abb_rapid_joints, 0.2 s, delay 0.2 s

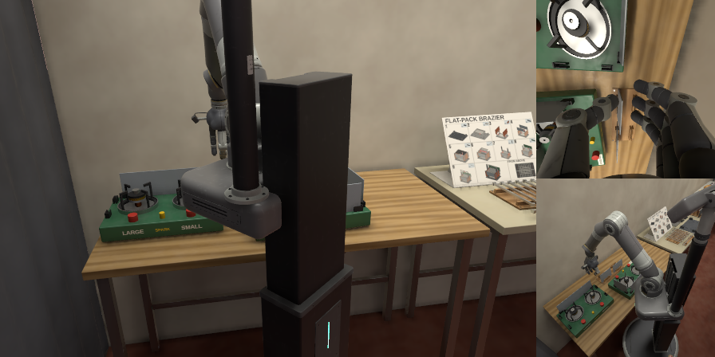R joints 22 28 -12 113 0 38 -11, 506 -283 215, 10 -7 -99, 77 -62 12, 22, tips 0 -24 176, 30 21 178, 0 21 178, -30 21 178. Torso joints 908. Base. Camera -588 674 656, 63 -69 -36, -75 -66 -3
MoveAbsJ [21.8,28.0,-12.2,113.0,-0.3,38.1,-10.7], vmax, fine, tool0;
g_MoveTo 21.7;
Set_thumb [0.0,-23.7,175.6];
Set_index [30.3,21.5,178.2];
Set_middle [0.0,21.3,177.7];
Set_ring [-30.3,21.3,177.9];
Set_torso [907.7];
Set_base [0.0,0.0,0.0];

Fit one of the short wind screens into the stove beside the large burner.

MoveAbsJ [34.2,30.6,-10.4,113.7,3.2,34.4,-22.3], vmax, fine, tool0;
g_MoveTo 21.8;
Set_thumb [0.0,-23.9,175.6];
Set_index [30.3,21.6,178.1];
Set_middle [0.0,21.4,177.7];
Set_ring [-30.3,21.4,177.8];
